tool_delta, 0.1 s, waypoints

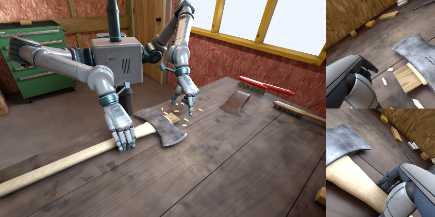R -114 452 458, 0 100 0, 62 0 -78, 68, tips 12 3 122, 21 88 123, 4 83 123, -13 84 120, -29 100 99. L 97 425 625, -15 98 -10, -60 -1 80, 62, tips 16 8 122, 15 -102 119, 6 -36 87, -8 -31 78, -18 -32 71. Camera 1437, 2 57 82, 100 -4 0

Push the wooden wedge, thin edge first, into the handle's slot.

R501499500500500500525t503487500i501516496m500523499r500519501l500501499 L498500481500499500502t499502500i501499500m500500499r500500500l500499500
